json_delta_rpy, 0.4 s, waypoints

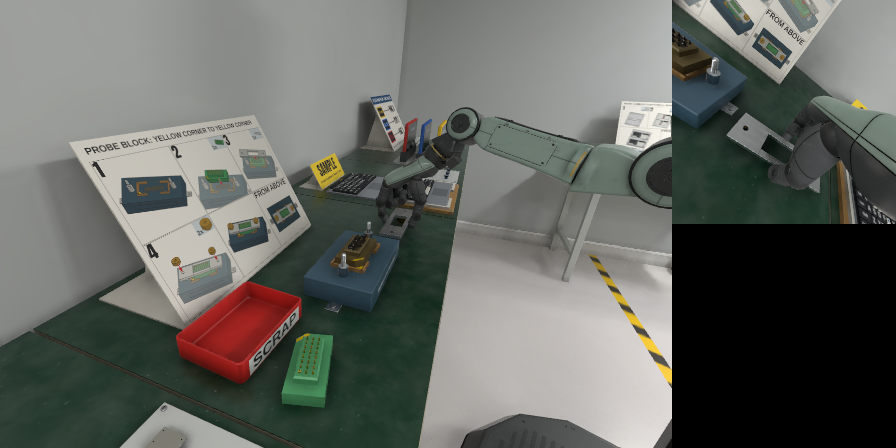R 554 0 32, -1 0 -100, 96 28 -1, 29, tips 19 23 149, 20 88 150, 8 54 76, -13 52 67. Camera 206 703 353, 56 -72 -40, -78 -62 3

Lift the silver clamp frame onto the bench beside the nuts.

{"arm": {"position": {"x": 0.1, "y": -0.2, "z": -2.0}, "rotation": {"roll": -0.2, "pitch": -0.5, "yaw": 0.6}, "grip": 0.13, "thumb": {"thumb_x": -1.0, "thumb_y": 0.0, "thumb_z": 0.0}, "index": {"index_x": 0.0, "index_y": -1.0, "index_z": 0.0}, "middle": {"middle_x": 0.0, "middle_y": -0.8, "middle_z": 0.6}, "ring": {"ring_x": 0.0, "ring_y": -0.8, "ring_z": 0.3}}}
